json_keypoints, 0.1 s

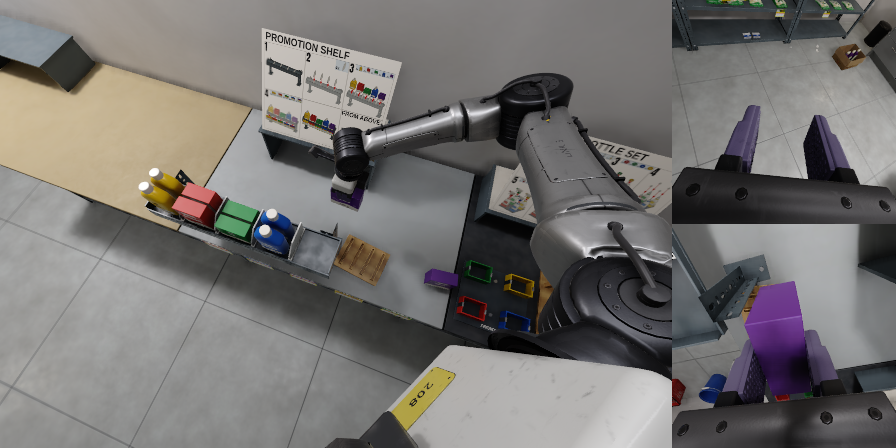R 455 -289 1142, 1 -1 -100, 45 -89 1, 38. L 130 758 1282, 5 89 -46, 99 1 13, 44. Base. Head -40 69. Camera 203 -36 1800, 28 -23 -93, -65 -76 0
{"right": {"points": [453.7, -288.4, 1262.4, 442.0, -263.5, 1142.0, 468.4, -315.5, 1142.8]}, "left": {"points": [123.2, 651.8, 1337.7, 161.6, 758.2, 1286.4, 97.9, 757.8, 1278.1]}, "base": [0.0, 0.0, 0.000], "head": [-0.701, 1.200]}

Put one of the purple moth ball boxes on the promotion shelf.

{"right": {"points": [441.0, -236.4, 1277.0, 437.0, -227.7, 1156.9, 446.3, -245.4, 1157.0]}, "left": {"points": [123.2, 651.7, 1337.8, 161.7, 758.1, 1286.5, 98.0, 757.7, 1278.2]}, "head": [-0.700, 1.200]}
